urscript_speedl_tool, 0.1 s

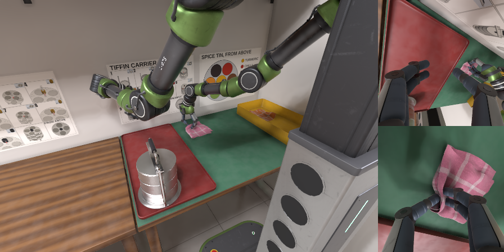R -10 549 947, 17 98 -9, 88 -19 -44, 6, tips 0 -11 142, 12 12 144, -12 13 144. L -275 397 841, 34 93 16, 66 -35 66, 45, tips 0 32 146, 12 -30 147, -12 -30 147. Base. Camera 570, -2 50 87, 100 4 0

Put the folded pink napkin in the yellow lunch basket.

speedl(in_tool([-0.002, 0.009, 0.007, 0.03, -0.03, -0.01]), a=5) # right
rq_move(255) # right
set_thumb([0.000, 0.000, 0.000]) # right
set_index([0.000, 0.000, 0.000]) # right
set_middle([0.000, 0.000, 0.000]) # right
speedl(in_tool([0.000, 0.000, 0.000, 0.00, 0.00, 0.00]), a=5) # left
rq_move(163) # left
set_thumb([0.000, 0.000, 0.000]) # left
set_index([0.000, 0.000, 0.000]) # left
set_middle([0.000, 0.000, 0.000]) # left
set_base([0.000, 0.000, 0.00])
